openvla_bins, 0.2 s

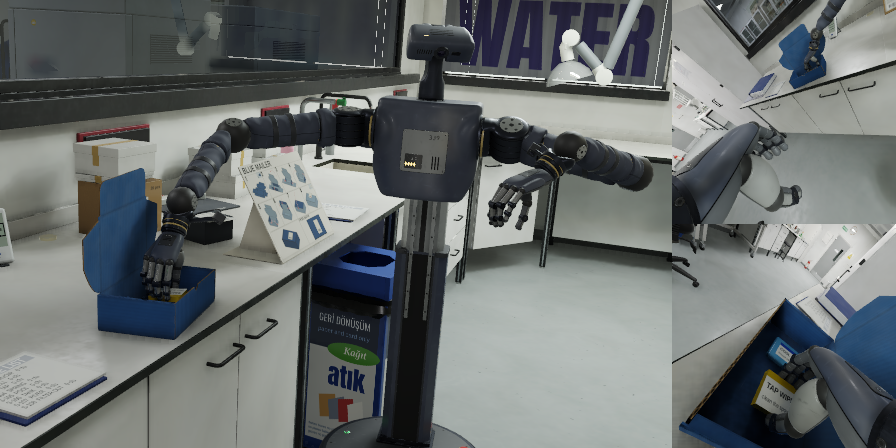R -386 157 1749, -7 98 19, -17 17 -97, 49, tips 14 8 124, 21 71 126, 4 72 125, -12 71 121, -28 67 109. L 386 -5 1708, -22 96 16, 90 14 41, 54, tips 15 -12 124, 21 -81 126, 4 -82 126, -12 -82 122, -28 -84 109. Base. Camera 622, 6 -97 -23

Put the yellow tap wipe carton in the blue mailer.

127 140 131 128 128 128 91 128 128 128 128 128 128 128 128 128 128 128 128 128 128 128 128 128 128 128 128 128 144 128 128 128 128 128 128 128 128 128 128 128 128 128 128 128 128 128 128
